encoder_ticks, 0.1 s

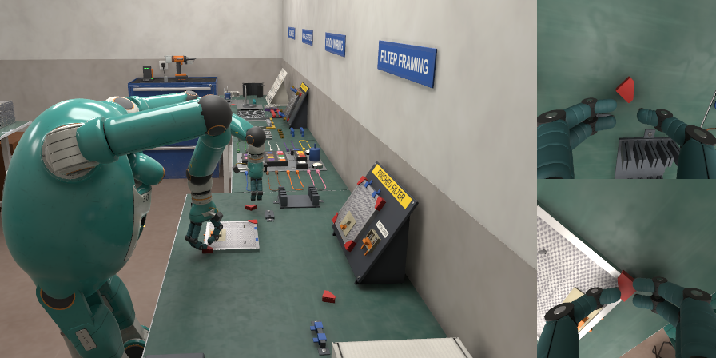R joints 116 22 -115 115 -97 46 71, 309 24 24, 5 5 -100, -71 -70 -7, 14, tips 0 -15 130, 12 16 131, -12 15 131. L joints 75 74 -78 96 -97 77 134, 469 378 50, -2 14 -99, -7 99 14, 24, tips 0 21 130, 12 -20 131, -12 -20 130. Torso joints 474. Base. Camera 410 -1377 676, 6 95 -30, 100 -6 0
3363,2304,745,3353,949,2568,2854,14,0,-15,130,12,16,131,-12,15,131,2904,2895,1159,3136,949,2926,3568,24,0,21,130,12,-20,131,-12,-20,130,474,0,0,2048

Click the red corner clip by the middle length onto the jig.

3353,2296,752,3321,1014,2581,2793,7,0,-13,130,12,11,131,-12,9,131,2904,2895,1160,3137,949,2926,3569,24,0,21,130,12,-20,131,-12,-20,131,474,0,0,2048
